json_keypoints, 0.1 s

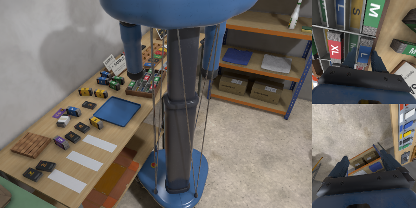R 396 -331 251, 30 -11 -95, 78 60 18, 94. L 463 199 64, 0 0 -100, 41 91 0, 46. Base. Camera -1069 241 1040, 77 -9 -63, -14 -99 -3
{"right": {"points": [359.6, -318.2, 365.1, 351.6, -365.6, 241.2, 440.2, -296.8, 261.6]}, "left": {"points": [463.2, 199.3, 183.9, 476.5, 229.2, 63.8, 449.1, 168.8, 64.0]}, "base": [0.0, 0.0, 0.000]}

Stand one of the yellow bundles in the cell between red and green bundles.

{"right": {"points": [359.5, -318.2, 365.1, 351.6, -365.6, 241.3, 440.2, -296.8, 261.7]}, "left": {"points": [463.3, 199.2, 189.6, 476.6, 229.1, 69.5, 449.3, 168.8, 69.7]}, "base": [-0.1, 0.0, 0.000]}
